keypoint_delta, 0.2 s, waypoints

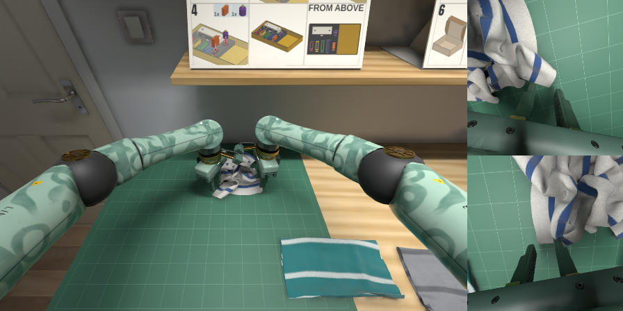R 95 530 445, -4 100 -1, -17 1 99, 30. L -64 532 428, 4 100 -3, -46 -1 -89, 30. Base. Head 0 43. Camera 1369, 0 68 73, 100 0 0

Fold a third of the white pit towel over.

R501515500497500500499500500 L500510500500500500500500500 B500500500 E501504
